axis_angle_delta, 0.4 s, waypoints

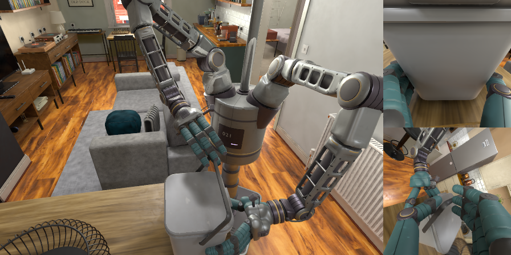R 597 65 302, 49 81 -32, 55 0 83, 29, tips 0 -30 232, 37 27 235, 0 27 235, -37 27 235. L 716 106 72, 52 -84 -19, -85 -52 0, 202, tips 0 126 228, 37 -114 233, 0 -111 234, -37 -109 235. Camera 1170 255 827, -75 -37 -55, -44 90 0

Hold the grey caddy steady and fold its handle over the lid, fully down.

right position: -2.8 3.9 -5.4; rotation: -0.49 -0.78 0.40 26.8; gripper: 3.0; thumb: 0.0 0.0 0.0; index: 0.0 0.0 0.0; middle: 0.0 0.0 0.0; ring: 0.0 0.0 0.0
left position: 0.0 0.0 0.0; rotation: 0.02 -0.98 -0.22 0.2; gripper: 19.3; thumb: 0.0 -2.1 0.8; index: 0.0 1.4 0.4; middle: 0.0 1.6 0.5; ring: 0.0 1.1 0.3
